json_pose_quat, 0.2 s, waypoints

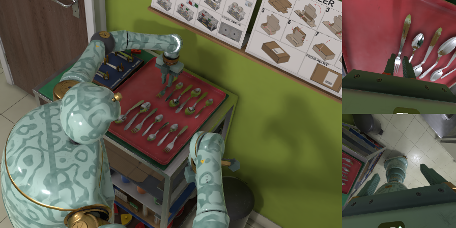R 387 -141 1151, 0 0 -100, 0 -100 0, 110. L 484 533 916, -6 -4 -100, 68 -73 -2, 20. Base. Camera 74 -727 2225, 22 62 -75, 96 -26 7
{"right": {"position": [0.387, -0.141, 1.151], "rotation": [0.000, 1.000, 0.000, 0.000], "gripper": 0.110}, "left": {"position": [0.484, 0.533, 0.916], "rotation": [0.005, 0.931, 0.364, -0.036], "gripper": 0.020}, "base": [0.000, 0.000, 0.000]}

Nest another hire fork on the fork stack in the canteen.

{"right": {"position": [0.387, -0.142, 1.151]}, "left": {"position": [0.483, 0.534, 0.915], "rotation": [0.005, 0.930, 0.367, -0.030]}}
